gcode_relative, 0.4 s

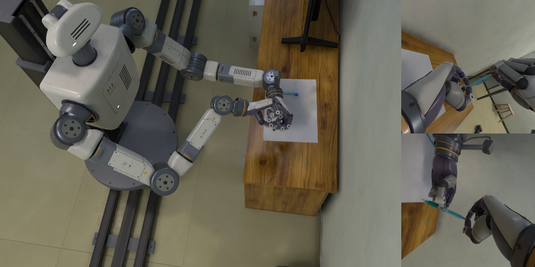R 663 99 618, 81 -32 -50, 44 89 13, 0, tips 18 38 106, 19 51 108, 6 44 64, -10 42 58, -22 41 52. L 647 108 546, -18 -98 3, -98 18 11, 0, tips 18 -35 106, 19 -55 108, 6 -45 62, -10 -43 56, -22 -42 51. Base. Camera 757 -555 1856, -25 39 -89, 93 34 -12

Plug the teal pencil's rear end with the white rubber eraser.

T1 G91 G1 X0.1 Y0.0 Z0.4 A-0.7 B-0.9 C0.0 S0.0
T2 G91 G1 X0.0 Y0.0 Z0.0 A0.0 B0.0 C0.0 S0.4
